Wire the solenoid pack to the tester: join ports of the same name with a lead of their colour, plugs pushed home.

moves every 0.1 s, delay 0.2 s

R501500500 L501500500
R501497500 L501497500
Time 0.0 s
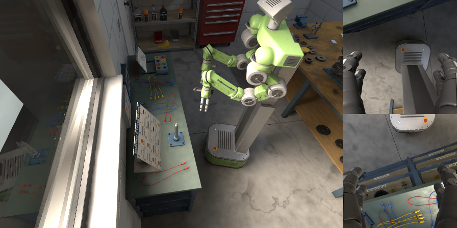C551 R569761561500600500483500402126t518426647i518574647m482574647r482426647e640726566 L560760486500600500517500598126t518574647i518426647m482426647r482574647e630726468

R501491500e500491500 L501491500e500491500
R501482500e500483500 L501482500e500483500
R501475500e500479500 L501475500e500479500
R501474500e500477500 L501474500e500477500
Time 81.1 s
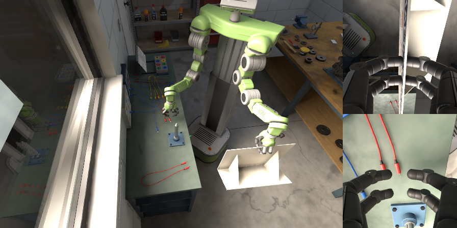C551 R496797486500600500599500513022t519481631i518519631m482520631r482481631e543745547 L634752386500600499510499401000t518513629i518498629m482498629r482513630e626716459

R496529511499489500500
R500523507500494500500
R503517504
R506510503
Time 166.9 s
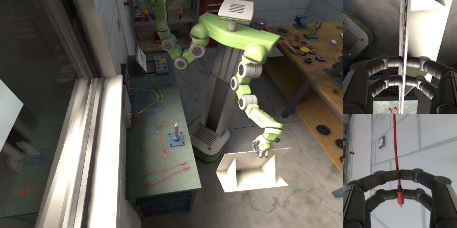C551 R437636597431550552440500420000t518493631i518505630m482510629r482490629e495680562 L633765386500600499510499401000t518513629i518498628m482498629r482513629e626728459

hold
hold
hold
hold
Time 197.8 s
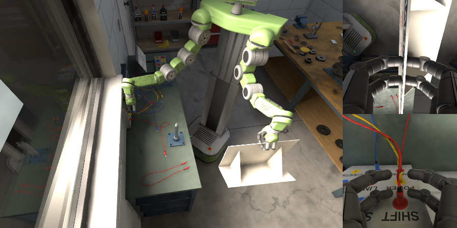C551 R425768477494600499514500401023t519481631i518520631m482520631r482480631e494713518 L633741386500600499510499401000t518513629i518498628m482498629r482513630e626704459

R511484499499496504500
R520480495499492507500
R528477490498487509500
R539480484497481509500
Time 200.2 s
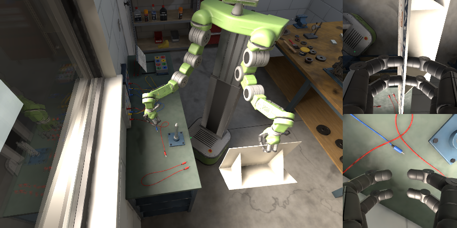C551 R464778448501600499577499436023t519481631i518519631m482520631r482480631e515723504 L634739377500600498510498401000t518513629i518498628m482498629r482513630e627704447

B530532499
B519520499
B507508500
hold
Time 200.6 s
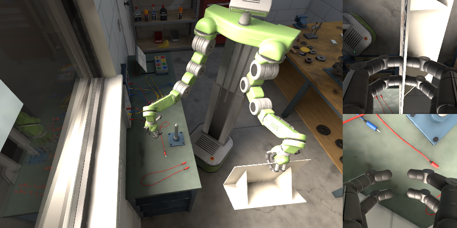C551 R467779426500600501577500436023t519481631i518519631m482520631r482480631e518724486 L637742353500600500510500400000t518513629i518498628m482498629r482513630e629704430

hold
Lt500490494i500516488r500482488
hold
hold
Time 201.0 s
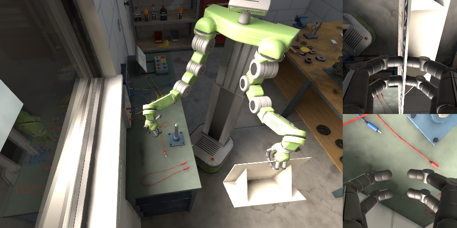C551 R467778431501600499577499436023t519481631i518519631m482520631r482480631e518724486 L636739359500600498510498401000t518513629i518498628m482498629r482513630e629704430

hold
hold
hold
hold
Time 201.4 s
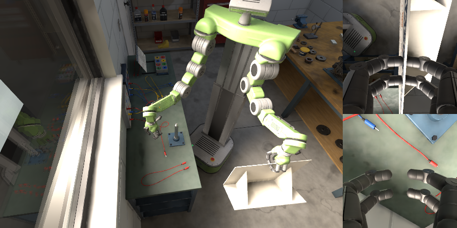C551 R467778427501600501577500436023t519481631i518519631m482520631r482480631e518724485 L637742355500600500510500401000t518513629i518498629m482498629r482513630e629704429

R504501499500496500500
R509505492500492500500
R516510484500485500500
R522514478500479500500
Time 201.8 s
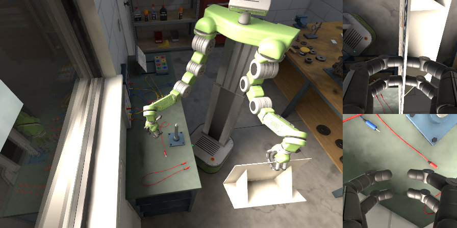C551 R468779427501600500580500440023t519481631i518519631m482520631r482480631e518724485 L637741357500600499510499401000t518513629i518498629m482498629r482513630e629704429

R530518472499471500500
R534520470499467500500
R533519472499469500500
R528515476499474500500
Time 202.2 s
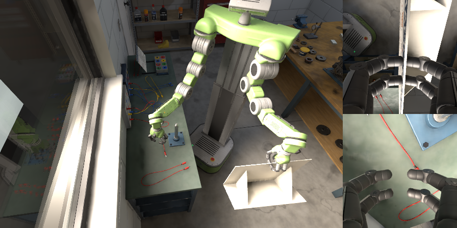C551 R480786416501600501597500474023t519481631i518519631m482520631r482480631e522724480 L637741356500600499510499401000t518513629i518498629m482498629r482513630e629704429

R519511483499482500500
R512507489499488500500
R506503496499494500500
R502500500
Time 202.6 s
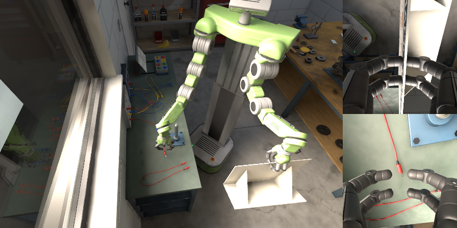C551 R488792407500600500600500503023t519481631i518519631m482520631r482480631e525722475 L637741356500600499510499401000t518513629i518498629m482498629r482513630e629704429

hold
hold
R498505504500496499500
R496512506500490498500
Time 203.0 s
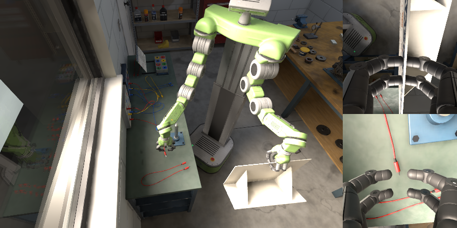C551 R489792407500600500600500504023t519481631i518519631m482520631r482480631e525723475 L637741356500600499510499401000t518513629i518498629m482498629r482513630e629704429

R493522510500481496500
R491529513501476494500
R492531513501478495500
R494528510501483497500
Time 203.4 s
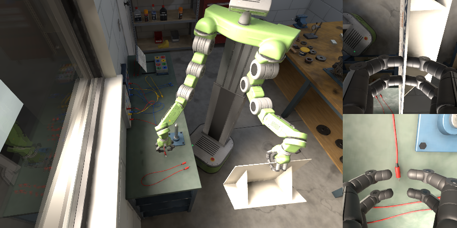C551 R487800410506600502596494527023t519481631i518519631m482520631r482480631e522721474 L637741356500600499510499401000t518513629i518498629m482498629r482513630e629704429

R497522507500490498500
R499516503
R500512502
R501508502
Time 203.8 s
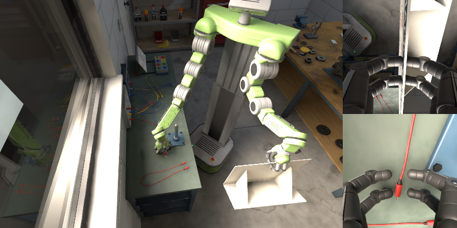C551 R485810413509599504590490543023t519481631i518519631m482520631r482480631e518718471 L637741356500600499510499401000t518513629i518498629m482498629r482513630e629704429

R500505502
hold
R501502502
hold
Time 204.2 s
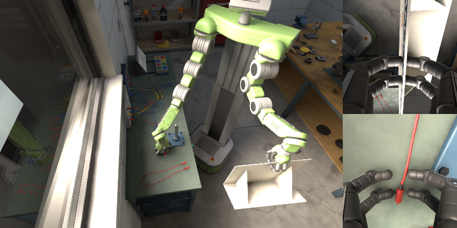C551 R485813412509600503590491543022t519482630i518519631m482520631r482482630e517716469 L637741356500600499510499401000t518513629i518498629m482498629r482513630e629704429

hold
Rt500501501i500497500m500497500r500502501
Rt500503501i500495500m500495500r500504501
Ri500495500m500495500r500504501
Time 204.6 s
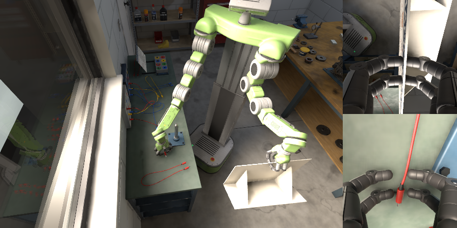C551 R485813412508600503590491542020t519482629i518519631m482519631r482482630e517716469 L637741356500600499510499401000t518513629i518498629m482498629r482513630e629704429

Rt500503501i500495500m500495500r500504501
Rt500502501i500495500m500495500r500504501
Rt500502501i500494500m500495500r500504501
Rt500503501i500494500m500499500r500499501
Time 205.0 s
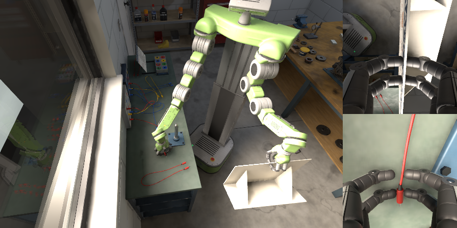C551 R485813412508600503590491542010t519486630i518513631m482513631r482487630e517716469 L637741356500600499510499401000t518513629i518498629m482498629r482513630e629704429

Rt500503500i500494499m500500499r500499500
Rt500504500i500494499
Rt500503500i500494499
Rt500503501i500494500
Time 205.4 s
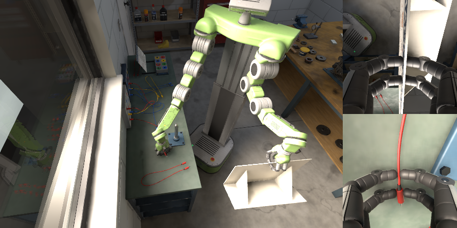C551 R485813412509600503590491543001t519490630i518507631m482513631r482487630e517716469 L637741356500600499510499401000t518513629i518498629m482498629r482513630e629704429

Rt500504501i500499500
Rt500507496i500487491m500487493r500512494
Rt500515488i500475479m500475482r500525483
Rt500521482i500467468m500469473r500531474
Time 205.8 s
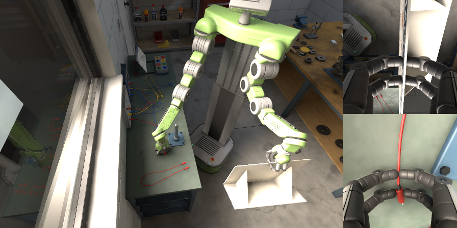C551 R485813412509600503590491543000t519492631i518506632m482511630r482488630e517716469 L637741356500600499510499401000t518513629i518498629m482498629r482513630e629704429

Rm500470474
Ri500468470m500470475
Rr500530476
hold
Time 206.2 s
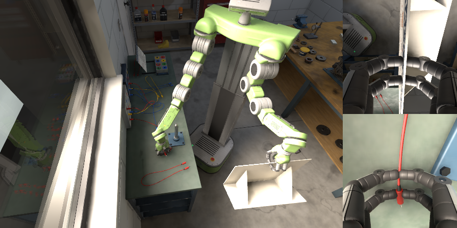C551 R485813412509600504590491543000t519493629i518505630m482509629r482489629e517716469 L637741356500600499510499401000t518513629i518498629m482498629r482513630e629704429

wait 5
R500497503
R501492503
R500483502
R500475502
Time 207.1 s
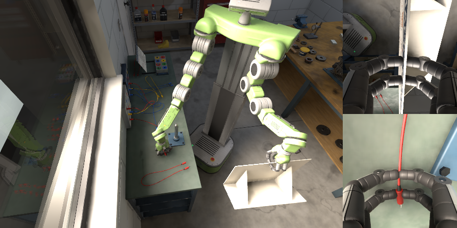C551 R485813413509600504590490543000t519493629i518505631m482509629r482489629e517717470 L637741356500600499510499401000t518513629i518498629m482498629r482513630e629704429

R500463502
R500454504
R498451509500503500500
R494454517501506500500
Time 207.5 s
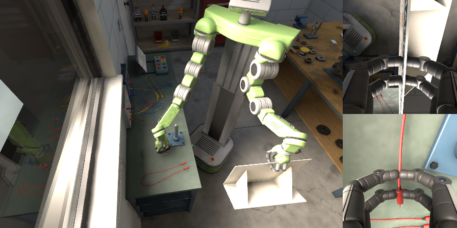C551 R485801413509600503590491542000t519493629i518505631m482509629r482489629e520721475 L637741356500600499510499401000t518513629i518498629m482498629r482513630e629704429

R490463528501509500500
R486472538500512500500
R482482550500516500500
R478488557500519500500
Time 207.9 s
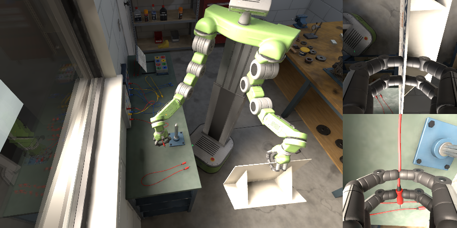C551 R482784420508600502594492534000t519493629i518505630m482509629r482489629e522724484 L637741356500600499510499401000t518513629i518498629m482498629r482513630e629704429

R477491561500521500500
R477492561500521500500
R477493561501521501500
R477493561501520501500
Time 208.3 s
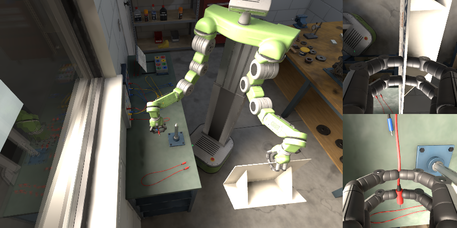C551 R474778443508600498599493508000t519493629i518505630m482509629r482489629e524728498 L637741356500600499510499401000t518513629i518498629m482498629r482513630e629704429

R477492561501520501500
R477492561501521501500
R478493561501521501500
R478493561501521501500
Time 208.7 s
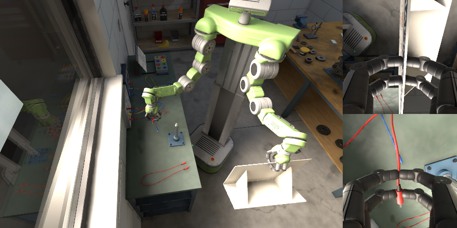C551 R464775467505600496598494479000t519493629i518505630m482509629r482489629e526729509 L637741356500600499510499401000t518513629i518498629m482498629r482513630e629704429

R477492560501521501500
R477492561501521501500
R477493561501520501500
R478493560501520501500
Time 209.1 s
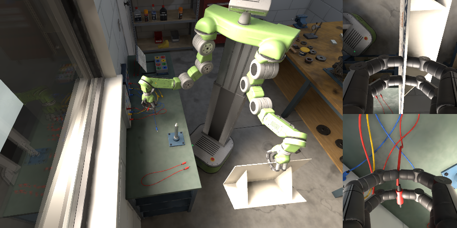C551 R455772491503600495587495451000t519493630i518505631m482509629r482489629e524729516 L637741356500600499510499401000t518513629i518498629m482498629r482513630e629704429

R478492560501520501500
R478491560501520501500
R478492560501521501500
R478492559501521501500
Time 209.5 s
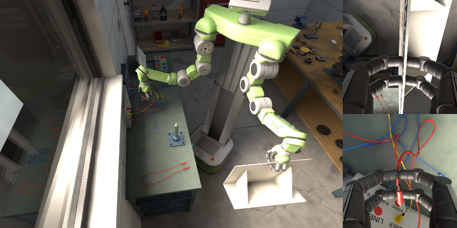C551 R446769515500600495570496429000t519493630i518505631m482509629r482489629e519727522 L637741356500600499510499401000t518513629i518498629m482498629r482513630e629704429

R479492559502520501500
R479491559502520501500
R478492559502520502500
R478493556501519502500
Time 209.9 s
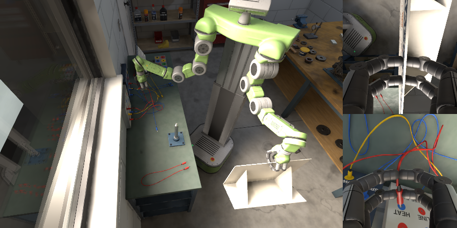C551 R437766539498600496546497411000t519493630i518505631m482509629r482489629e509723530 L637741357500600499510499401000t518513629i518498629m482498629r482513630e629704429

R480497550501517501500
R483501541501515501500r500531476
R486505528502510501500
R489508517501506501500
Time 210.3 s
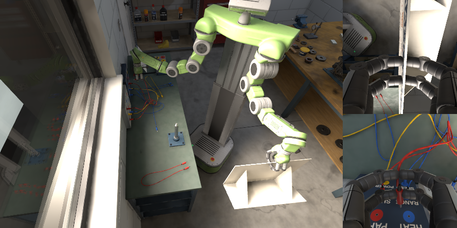C551 R428764561497600498522498402000t519493630i518505631m482509629r482489629e500718540 L636741357500600499510499401000t518513629i518498629m482498629r482513630e629704429

R493508508501503501500
R497507502
hold
R501501500
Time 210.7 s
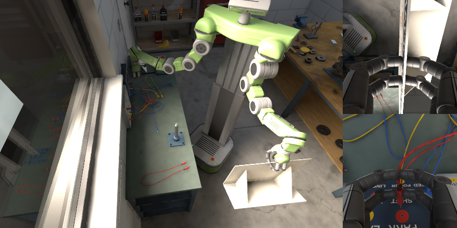C551 R423767568496600499513500401000t519493630i518505631m482510629r482489629e497717542 L636741357500600499510499401000t518513629i518498629m482498629r482513630e629704429

hold
Ri500468470
hold
hold
R501499499
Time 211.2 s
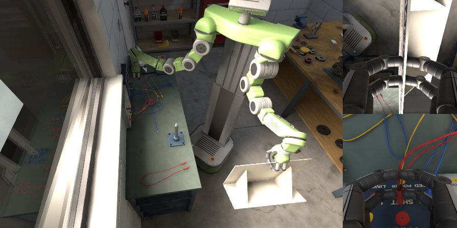C551 R423768568496600499514500401000t519493630i518505631m482510629r482489629e497717542 L636741357500600499510499401000t518513629i518498629m482498629r482513630e629704429

R502499499 Li500516486r500482487
hold
hold
hold
hold
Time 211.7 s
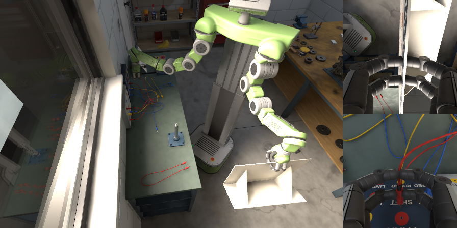C551 R423768567496600499514500401000t519493630i518505631m482510629r482489629e498718542 L636741357500600499510499401000t518513629i518498628m482498629r482513629e629704429

R497499499500501500500
R492498498500502500500
R489498497499503500500
R489499497
R491499498
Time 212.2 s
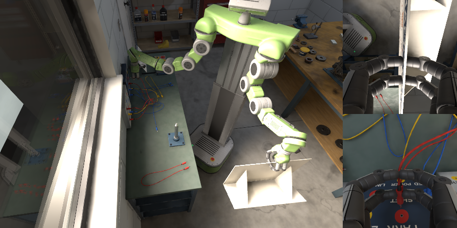C551 R420768566496600499511500401000t519493630i518505631m482510629r482489629e495716542 L636741357500600499510499401000t518513629i518498628m482498629r482513629e629704429

R493498499500501501500
R495499500
R495499500
R495498499
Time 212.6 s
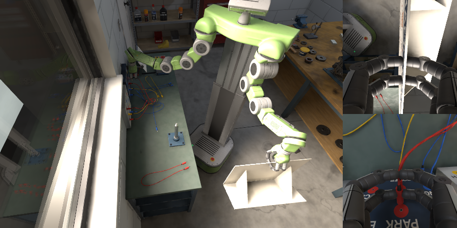C551 R417768566495600499510499400000t519493630i518505631m482510629r482489629e492714542 L636741357500600499510499401000t518513629i518498628m482498629r482513629e629704429

R495496499
R495497500
R495497500r500531475
R495497500t499521483
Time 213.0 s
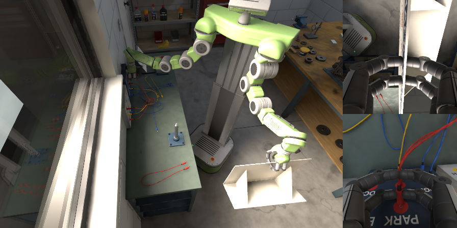C551 R414768565496600499510499400000t519493630i518505631m482510629r482489629e490712542 L636741357500600499510499401000t518513629i518498628m482498629r482513629e629704429

R494497500
R493497500i500468470
R493497499m500469474
R492497499
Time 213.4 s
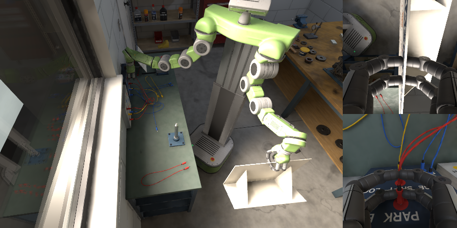C551 R413767565496600499510499400000t519493630i518505631m482510629r482489629e488710542 L637741357500600499510499401000t518513629i518498628m482498629r482513629e629704429

R492497500
R493497500
hold
hold
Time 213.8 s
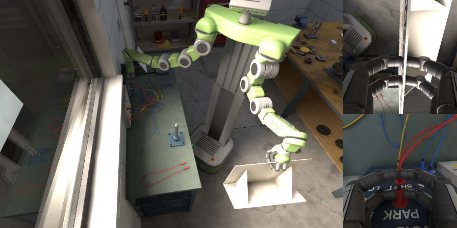C551 R412767565496600499509499400000t519493630i518505631m482510629r482489629e487709542 L637741357500600499510499400000t518513629i518498628m482498629r482513629e629704429

R494497500
R499498501
R503498501
R504498501
hold
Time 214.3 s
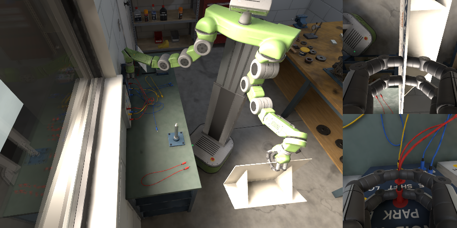C551 R412767565495600499510499400000t519493630i518505631m482509630r482489629e488710542 L637741357500600499510499401000t518513629i518498628m482498629r482513629e629704429

hold
hold
Rt500518484i500471473m500472477r500529478
Rt500507492i500486487m500485489r500516489
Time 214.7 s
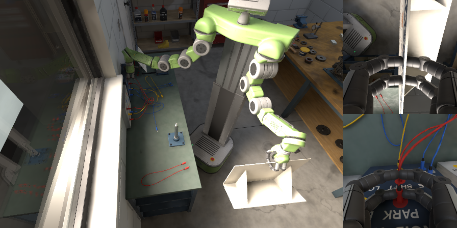C551 R412767565495600499510499400000t519493630i518505631m482509630r482489629e488710542 L636741357500600499510499401000t518513629i518498628m482498629r482513629e629704429

Rt499494499i500506498m500503499r500499499
Rt499489501i500514500m500509501r500492501
Rt499488502i500516501m500510501r500491501
Rt500493501i500513501m500508501
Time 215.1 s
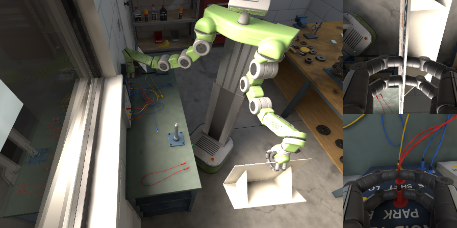C551 R412767565495600499510499400007t518487629i518510629m482513629r482486630e488710542 L636741357500600499510499401000t518513629i518498628m482498629r482513629e629704429

Rt500498500i500504500m500503500r500498500
hold
Rt500501500i500498500r500501500
hold
R502498501
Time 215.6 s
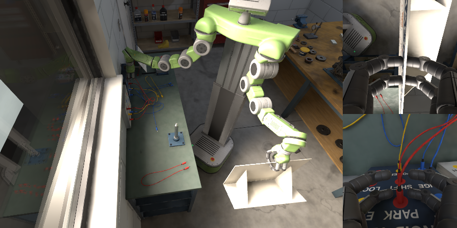C551 R412767565495600499510499400023t518481631i518520630m482520630r482481630e489710542 L636741357500600499510499401000t518513629i518498628m482498629r482513629e629704429

R503495501
R504490499
R507485496
R512482490
R517481480
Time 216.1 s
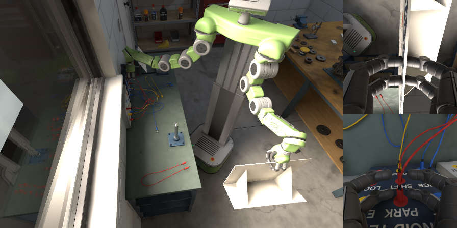C551 R413765565495600499510499400022t518481631i518519630m482520630r482481630e490711542 L636741357500600499510499401000t518513629i518498628m482498629r482513629e629704429

R522485468500500501500
R527490458500499502500
R531495450
R533497446499499501500
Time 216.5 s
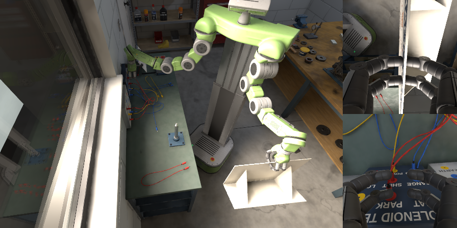C551 R420758555493600499510500400022t518481631i518519630m482520630r482481630e498717535 L636741357500600499510499401000t518513629i518498628m482498629r482513629e629704429

R533499445499500501500
R533500445499500502500
R533500445
R533500445499499501500e533507481 Le500501500
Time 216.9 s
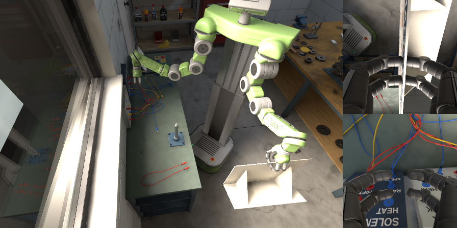C551 R433757533490600499510500401022t518481631i518519630m482520630r482481630e512724525 L637741356500600499510499401000t518513629i518498628m482498629r482513629e629704429

R533500445499499501500
R533500445499499502500
R533500445
R533500445499500501500
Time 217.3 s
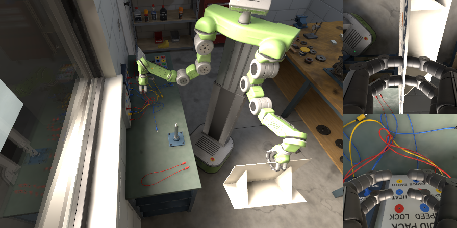C551 R446757511487599499511500401022t518481631i518519630m482520630r482481630e525728519 L637741356500600499510499401000t518513629i518498628m482498629r482513629e629704429

R533500446499500501500
R533501446499500502500
R533500445499499502500
R532500445499499502500
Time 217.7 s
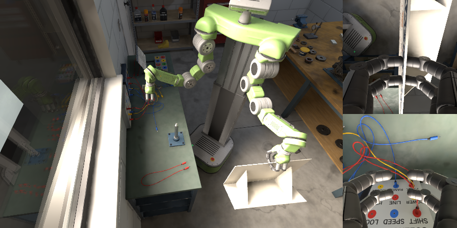C551 R459756488484599499511500401022t518481631i518519630m482520630r482481630e533730514 L637741356500600499510499401000t518513629i518498628m482498629r482513629e629704429

R532500446
R532500446499500501500
R533499446499499502500
R533499446499499502500
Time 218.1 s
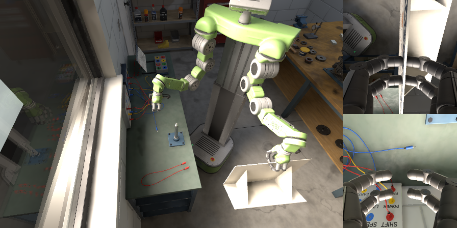C551 R472756465481598499512501401022t518481631i518519630m482520630r482481630e536731509 L637741356500600499510499401000t518513629i518498628m482498629r482513629e629704429

R532499446498499502500
R532499446
R532499446499499501500
R532499446499500502500
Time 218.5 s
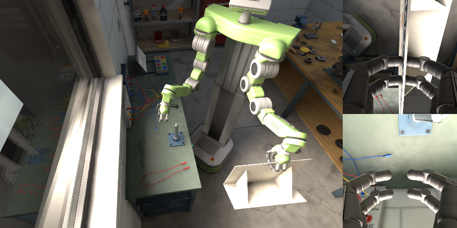C551 R486756443478597498513501401022t518481631i518519630m482520630r482481630e537731500 L637741356500600499510499401000t518513629i518498628m482498629r482513629e629704429

R532499446499500502500
R532499447499499502500
R532498447499499502500
R532498446498499502500
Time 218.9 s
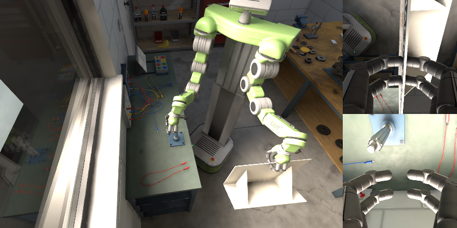C551 R499756420475597498513501401022t518481631i518519630m482520630r482481630e538728485 L637741356500600499510499401000t518513629i518498628m482498629r482513629e629704429

R531498447498499502500
R531498447
R529498451498499501500
R525498458498499501500
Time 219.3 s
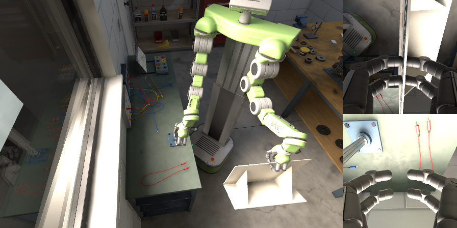C551 R512756398472596497514501401022t518481631i518519630m482520630r482481630e542721469 L637741356500600499510499401000t518513629i518498628m482498629r482513629e629704429

R519498469499500501500
R513498480499500501500
R506499490
R502499497
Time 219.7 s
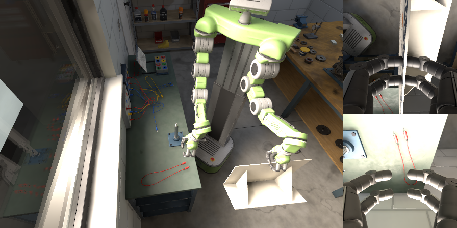C551 R522756381470595497513502401022t518481631i518519630m482520630r482481630e546713458 L637741356500600499510499401000t518513629i518498628m482498629r482513629e629704429

hold
hold
hold
hold
